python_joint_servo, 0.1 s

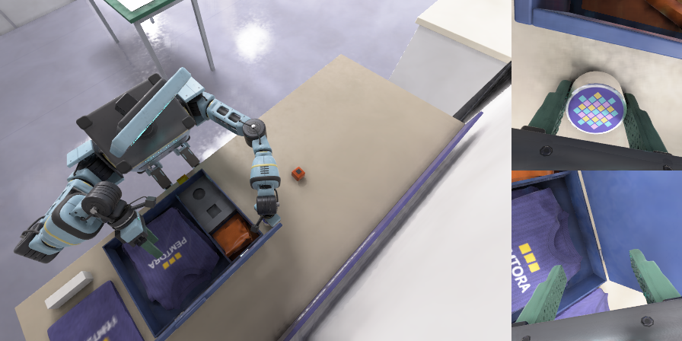R joints 148 40 -74 102 84 -101 -29, 557 -197 1137, 57 -1 -82, 82 0 57, 70. L joints 124 19 -95 58 93 -87 -50, 659 159 818, -1 0 -100, -100 0 1, 55. Torso joints 306. Base. Camera 871 -13 1850, -37 25 -89, 66 75 -6
right.servo_j([2.591, 0.697, -1.293, 1.778, 1.470, -1.768, -0.514])
right.gripper.move(0.070)
left.servo_j([2.171, 0.327, -1.651, 1.020, 1.623, -1.521, -0.877])
left.gripper.move(0.055)
torso.move(0.306)
base.move(0.000, 0.000, 0.000)

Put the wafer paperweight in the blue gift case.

left.servo_j([2.173, 0.329, -1.650, 1.025, 1.622, -1.521, -0.875])
left.gripper.move(0.045)
